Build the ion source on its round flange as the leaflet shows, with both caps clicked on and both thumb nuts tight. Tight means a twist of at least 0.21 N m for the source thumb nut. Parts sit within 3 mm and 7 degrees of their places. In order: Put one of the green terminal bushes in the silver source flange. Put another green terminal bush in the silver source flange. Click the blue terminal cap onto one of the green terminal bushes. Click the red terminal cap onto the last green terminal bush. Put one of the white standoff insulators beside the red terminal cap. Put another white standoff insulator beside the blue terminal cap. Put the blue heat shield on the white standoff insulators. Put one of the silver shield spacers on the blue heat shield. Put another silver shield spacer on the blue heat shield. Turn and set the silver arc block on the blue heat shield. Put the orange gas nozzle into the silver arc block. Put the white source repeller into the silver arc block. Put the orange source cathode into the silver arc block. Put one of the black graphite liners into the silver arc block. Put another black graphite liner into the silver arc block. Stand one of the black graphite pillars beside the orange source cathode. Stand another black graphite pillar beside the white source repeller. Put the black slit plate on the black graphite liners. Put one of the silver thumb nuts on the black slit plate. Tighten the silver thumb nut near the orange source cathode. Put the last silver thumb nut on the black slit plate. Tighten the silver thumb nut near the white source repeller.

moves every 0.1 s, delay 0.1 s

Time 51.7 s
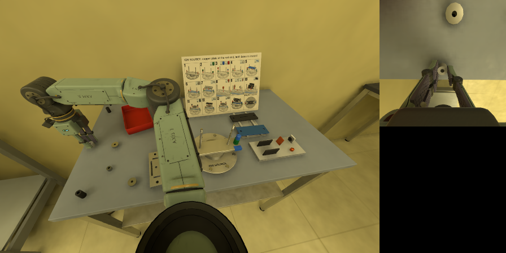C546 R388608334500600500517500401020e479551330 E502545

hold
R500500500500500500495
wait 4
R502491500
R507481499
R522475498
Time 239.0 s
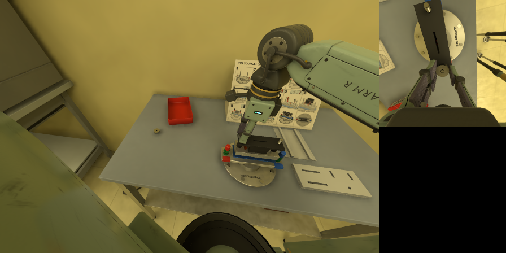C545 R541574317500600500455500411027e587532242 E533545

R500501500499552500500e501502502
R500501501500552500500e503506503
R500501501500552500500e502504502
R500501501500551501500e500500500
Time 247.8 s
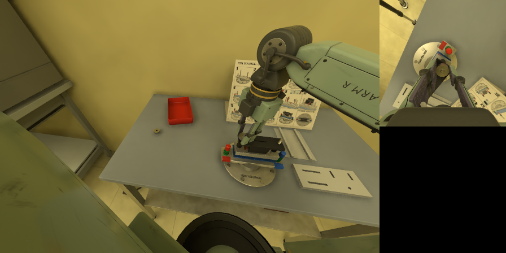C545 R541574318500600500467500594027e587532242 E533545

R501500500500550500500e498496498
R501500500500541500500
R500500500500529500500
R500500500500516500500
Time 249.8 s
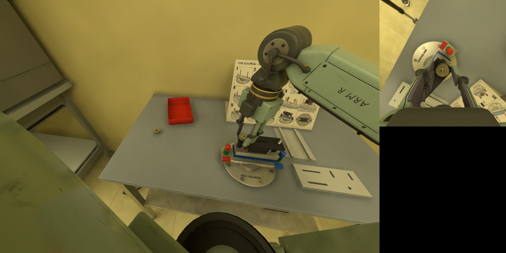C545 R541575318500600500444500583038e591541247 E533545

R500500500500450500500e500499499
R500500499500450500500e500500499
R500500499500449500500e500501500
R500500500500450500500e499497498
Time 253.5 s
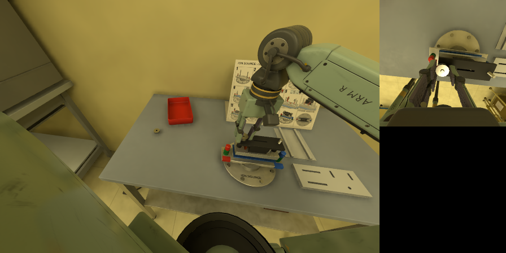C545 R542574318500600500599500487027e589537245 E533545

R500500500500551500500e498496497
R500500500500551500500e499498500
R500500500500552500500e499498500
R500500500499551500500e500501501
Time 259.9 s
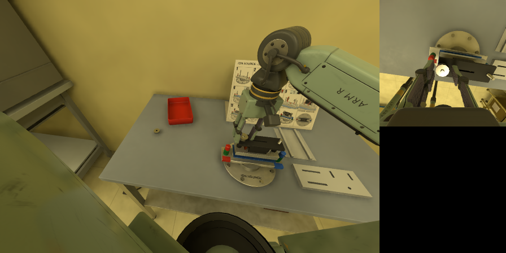C545 R542575317500600500600500507038e591542248 E533545

R500500500500495500500
R500500500
hold
R500500500500500500485
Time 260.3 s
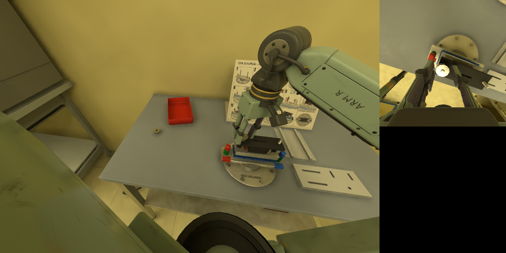C545 R542575318500600500598500521038e592545249 E533545

hold
hold
hold
hold
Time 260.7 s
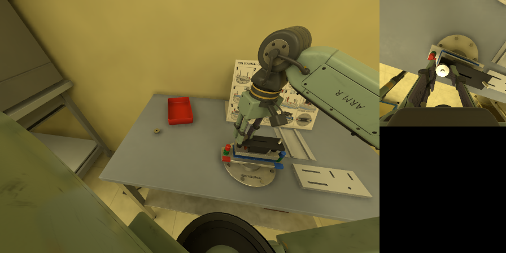C545 R542575318500600500598500521028e592545249 E533545

hold
R500500500500502500495
R500500500500511500500
R500500500499523500500e495484491
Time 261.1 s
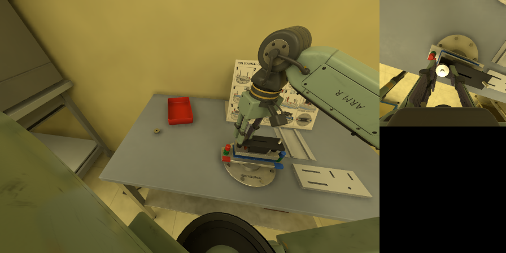C545 R542575318500600500598500520027e592545249 E533545

R500500500499536500500
R500500500500545500500
R500500500500550500500e491479487
R500500500500550500500e494488493
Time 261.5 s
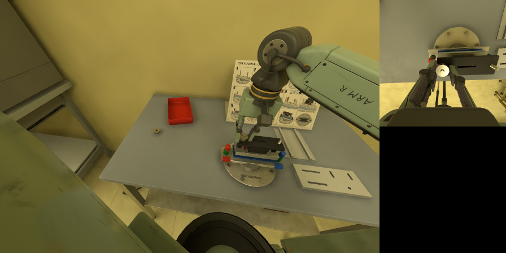C545 R542575318500600500595500470027e589536244 E533545

R500500500500552500500e498496497
R500500500500551500500e500501501
R500500500500550500500e501503502
R500500500499551500500e500500501
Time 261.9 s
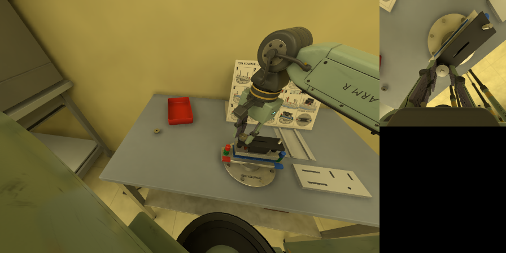C545 R541575317500600500547500412027e588534242 E533545

R500500500499552500500e499498500
R500500500500550500500e500500501
R500500500500551500500e500501502
R500500500499552500500e499499501
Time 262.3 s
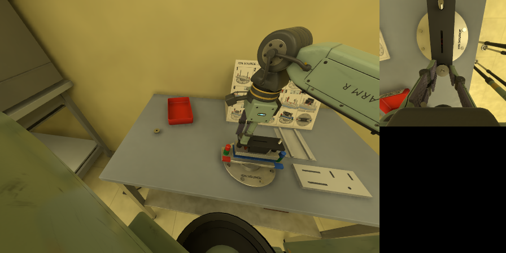C545 R541575317500600500473500404027e588534242 E533545

R500500500499553500500e499498500
R500500500499552500500e499497499
R500500500500551500500e498496499
R500500500500551500500e499498499
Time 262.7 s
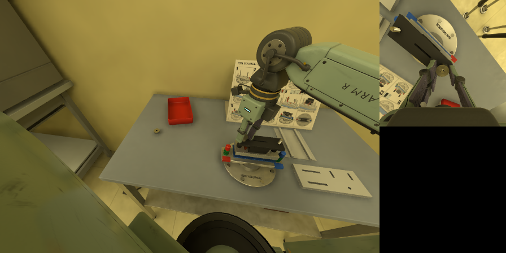C545 R541575317500600500413500451027e587533242 E533545

R500500500499552500500e501501501
R500500500499552500500e501502502
R500500500500551500500e500499499
R500500500500551500500e499498498
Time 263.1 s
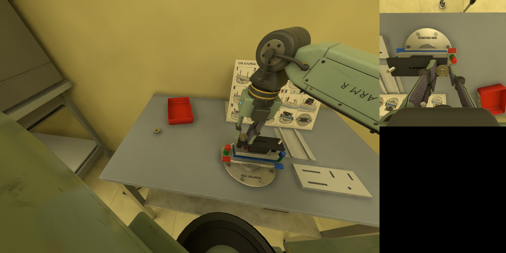C545 R541575318500600500403500526027e587533242 E533545

R500500500500552500500e500500500
R500500500500551501500e501503501
R500500500500551501500e500500500
R500500500500552500500e500499499
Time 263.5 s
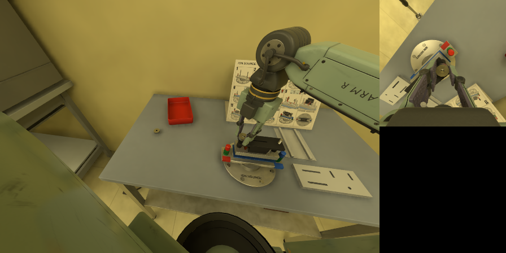C545 R541575318500600500448500585027e587532242 E533545

R500500500500552500500e501502501
R500500500500549500500e497494496
R500500500500540500500e495490494
R500500500500530500500e499499499
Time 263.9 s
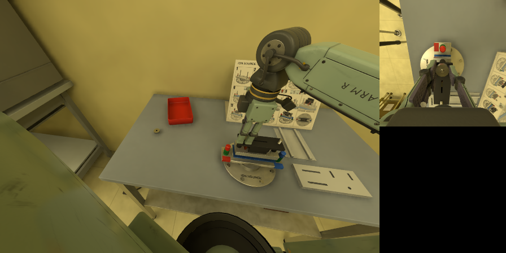C545 R541575318500600500522500598027e586531241 E533545

R500500500500516500500
hold
hold
R500500500500500501511
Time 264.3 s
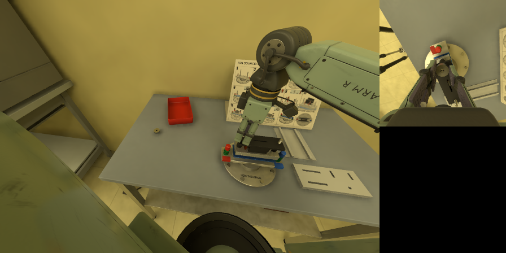C545 R542575318500600500549500587027e586530241 E533545

hold
hold
hold
R500500500500498500500
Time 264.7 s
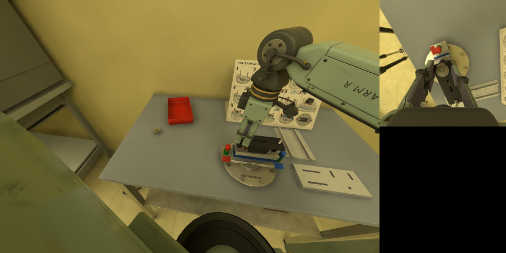C545 R542575318500600500549500587038e586531241 E533545

R500500500500489499500e505508506
R500500500500477499500
R500500500500464500500
R499500500500453500500
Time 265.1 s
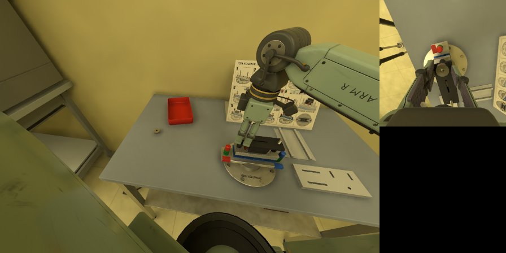C545 R542575318500600500533500594038e588534243 E533545

R499500500500450500500e506516511
R499501500500449500500e503510507
R500500500500449500500e502506504
R500500500500447500500e500500500
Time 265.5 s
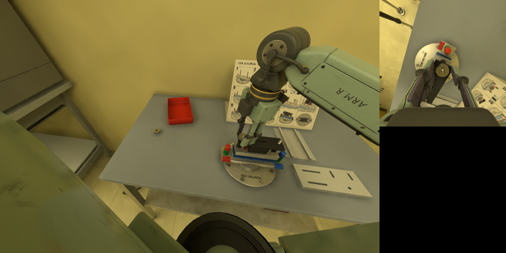C545 R541575318500600500462500592038e591542247 E533545

R500500500500449500500e499496498
R500500500500449500500e500499499
R500500500501449500500e500500499
R500500500501449500500e499498498
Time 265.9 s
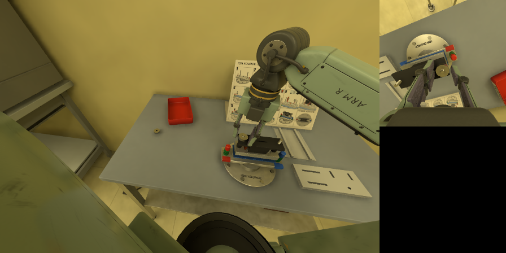C545 R541575318500600500407500538038e591542248 E533545

R500500499500449500500e499497498
R500500499500449500500e501503502
R500500500500448500500e501503502
R500500500500449500500e500500500
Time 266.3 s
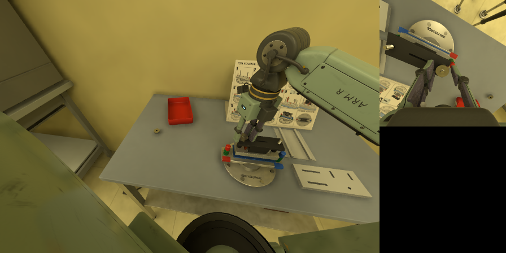C545 R541575317500600500408500462038e591542247 E533545

R500500500500448500500e500500499
R501500500501447500500e500501499
R501500500500448500500e500498498
R500500500500449500500e499496498
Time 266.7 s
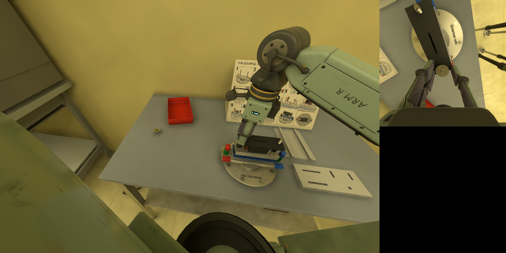C545 R541575317500600500462500408038e591542247 E533545

R500500500500448500500e500499499
R500500500500448500500e501502500
R500500500500449500500e501502501
R500500500500449500500e501502501
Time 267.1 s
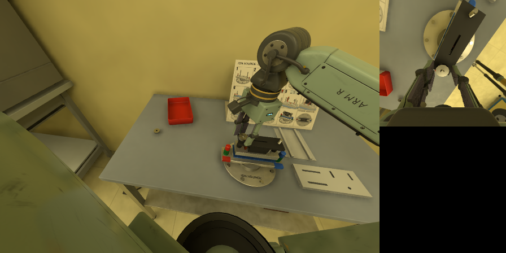C545 R541575317500600500538500407038e591542247 E533545

R500500500501449500500e500502502
R501500501501449500500e499498498
R501500500500459500500e499499501
R500500500500472500500e500500501
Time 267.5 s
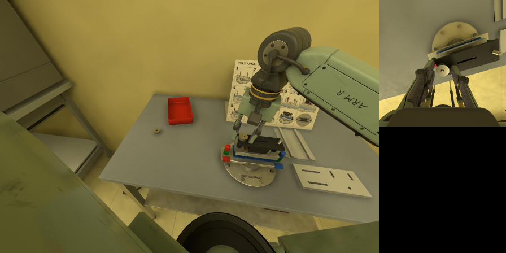C545 R542575318500600500592500460038e591542247 E533545

R500500500500485500500
R500500500
hold
R500500500500500500500
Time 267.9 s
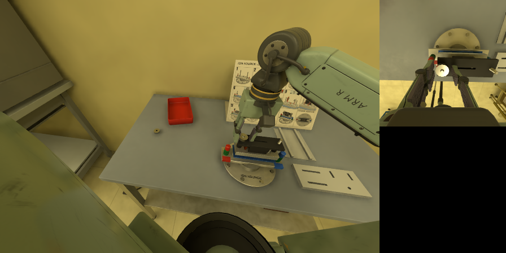C545 R542575318500600500599500486038e591543248 E533545

hold
R500500500500500500480
hold
hold
hold
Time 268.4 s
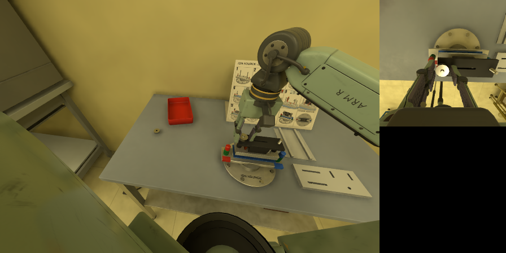C545 R542575318500600500599500487032e591543248 E533545

hold
hold
hold
hold
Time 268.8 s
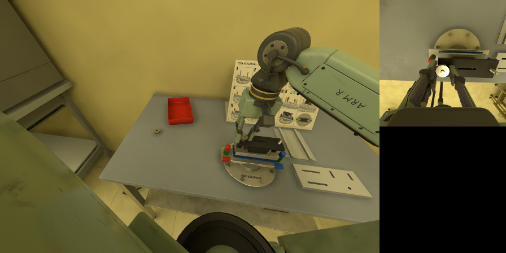C545 R542575318500600500599500487027e592543248 E533545

R500500499500502500500
R500500499500511500500e497492494
R500500499500523500500
R500500499500536500500
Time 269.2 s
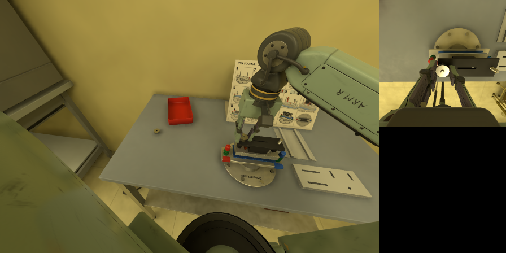C545 R541575318500600500598500480027e591541247 E533545

R500500499499547500500
R500500499499552500500e492482490
R500500499499552500500e498495498
R499500499499553500500e500500501
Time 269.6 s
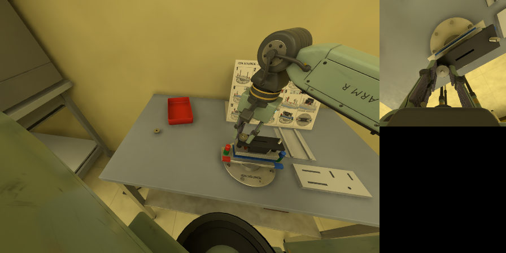C545 R542575318500600500566500425027e588533242 E533545

R499500499499553500500e499498500
R499500499499552500500e498497500
R499500500499551500500e500500501
R499500500499552500500e501501502
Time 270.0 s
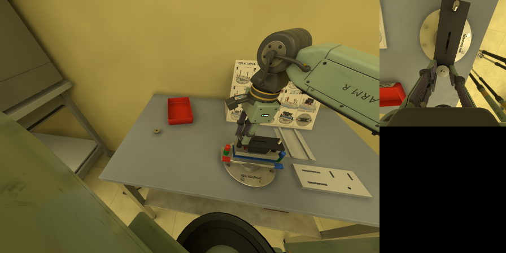C545 R542575317500600500492500400027e587533241 E533545

R499500500499553500500e500499501
R499500500500551500500e501502502
R499500500500552501500e501503502
R499500501500553501500e502504502
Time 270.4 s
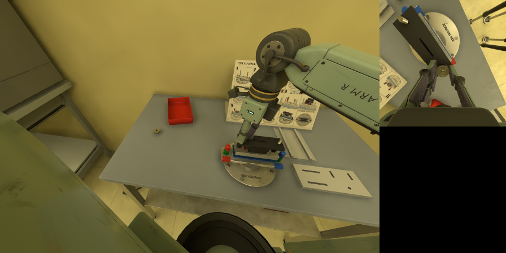C545 R541575317501600500424501435027e587533242 E533545

R499500501500552501500e501503502
R500500501500552501500e500500500
R500500501500553500500e499498500
R500500501500553500500e501501501
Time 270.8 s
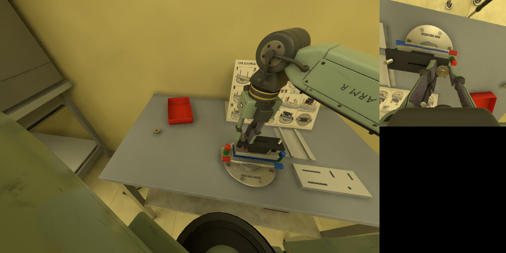C545 R541575317500600500400500508027e588533242 E533545

R500500501500551501500e501502501
R500500501500543500500e500500500
R500499501500537500500e498496497
R501499501500534500500e500499499
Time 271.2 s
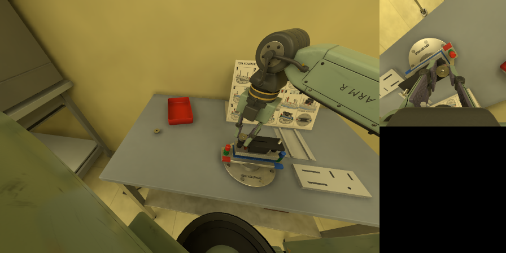C545 R541575318500600500431500573027e588533243 E533545

R501499501500533500500e500499499
R501499501500532500500e501502501
R501499501500531500500e499498499
R501499500500520500500
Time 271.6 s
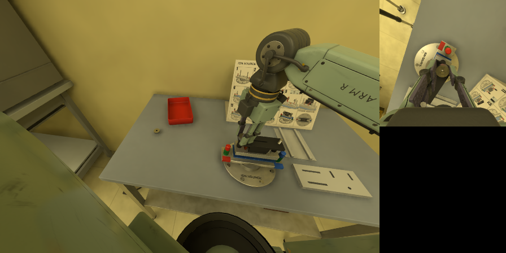C545 R541576318500600500474500596027e588533242 E533545

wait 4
R500498500
hold
hold
R500498500500501500511
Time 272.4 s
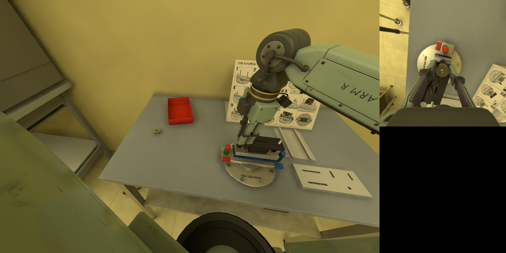C545 R541576318500600500490500600027e587532242 E533545

hold
hold
hold
R500500500
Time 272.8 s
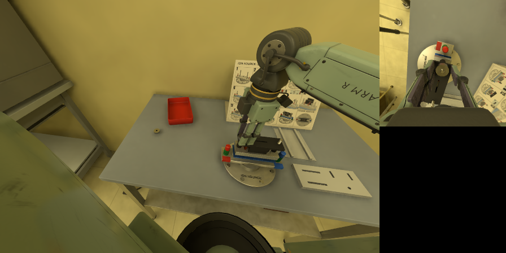C545 R541575318500600500491500600038e587532242 E533545

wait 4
R500501500
hold
R500501500
hold
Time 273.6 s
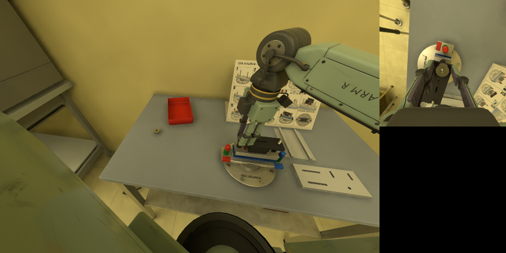C545 R541575318500600500491500600038e587532242 E533545

hold
R500490500
R498480501500498500510
R489477505500493500500
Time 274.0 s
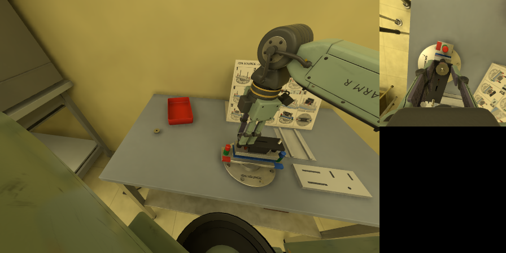C545 R541573318500600500491500600038e587531242 E533545

R480481509500487500500
R475488512500483500500
R472494513500481500500
R471497513500481500500e495500533
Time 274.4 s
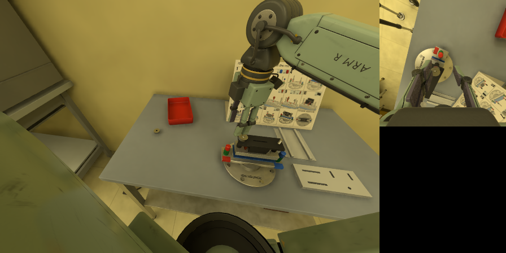C545 R532565322500600500471500596048e584528249 E533545

R471498513500481500500
R472498513500481500500
R472498513500481500500
R472499513501482500500
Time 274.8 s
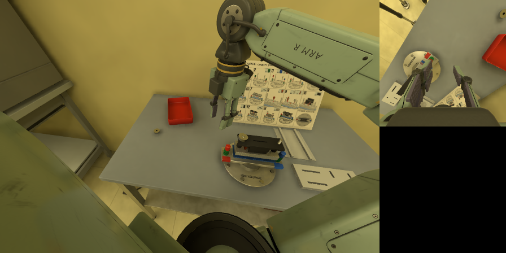C545 R520564328500600499444501583048e581527264 E533545

R471499514501482501500
R472498513500481501500
R472498513500481500500
R471498513501481500500
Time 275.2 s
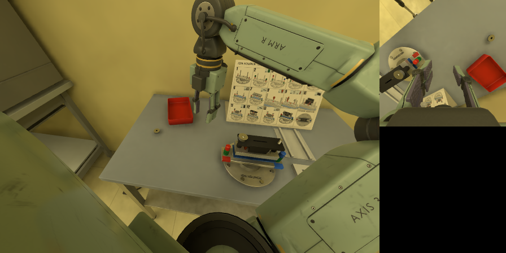C545 R507564333500600499423501564048e576527277 E533545

R471498513501481500500e483504530
R472498513500481500500
R472499514500482501500
R472498513501482501500
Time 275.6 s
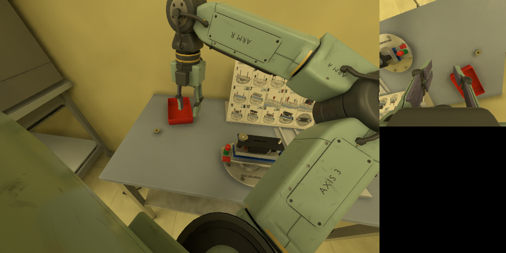C545 R495563339501600499408501540048e568527290 E533545

R471498513501481500500
R472498513500481500500
R472498513500481501500
R472499513501481501500
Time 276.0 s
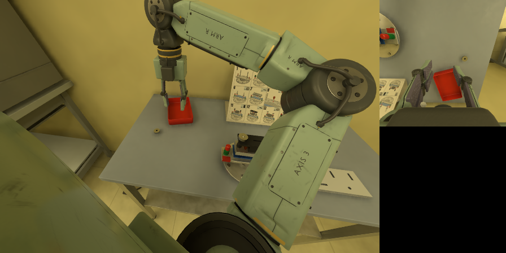C545 R482562345500600499401500511048e558528301 E533545

R472499513501482500500
R471498513501482500500
R472499513501482500500
R472500513500481500500
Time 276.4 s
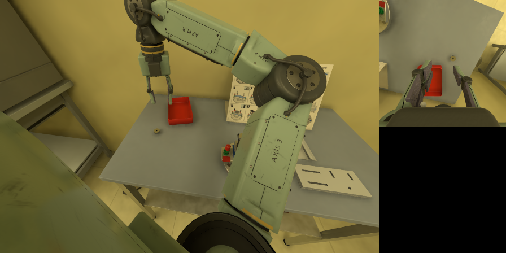C545 R470561351500600500401500483048e547530310 E533545

R472504513500481500500
R475515511501483501500
R481527509501487501500
R489541505e500523512
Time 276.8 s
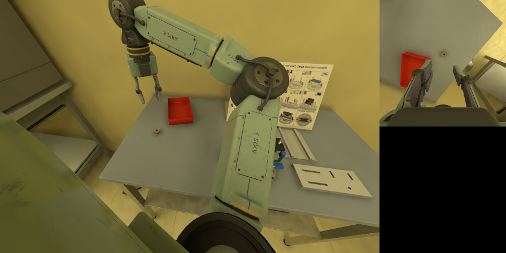C545 R459565356500600500409500458048e535532317 E533545

R496550502500498500500
R500554500
R501553499
R500545500
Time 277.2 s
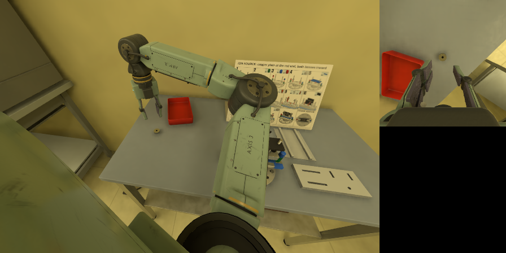C545 R457588357501600500411500454048e537543321 E533545

R500536500
R500524500
R501511500
R500504500
